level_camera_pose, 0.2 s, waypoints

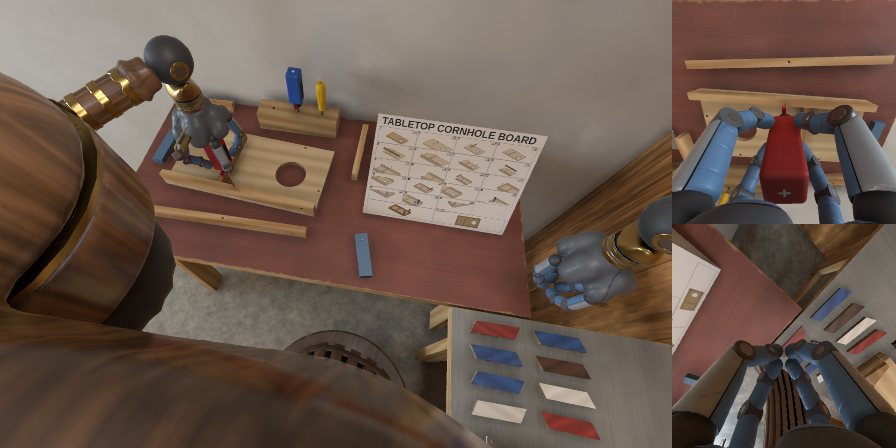R 460 668 190, 0 100 0, -24 0 -97, 11, tips 0 -15 179, 16 0 179, 0 16 179, -16 0 179. L -306 675 533, 0 100 0, -82 0 -57, 48, tips 0 32 178, 31 -1 177, -2 -35 178, -37 0 178. Base. Camera 877, 0 89 45, 100 0 0
R615667298500600500476500403011t500500500i500500500m500500500r500500500 L424669383500600500418500443048t500500500i500500500m500500500r500500500 B500500500

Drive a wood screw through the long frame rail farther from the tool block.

R615667298500600500476500403012r501500500 L424671383501600500417501444033t500474486i465501478m501537479r538500479
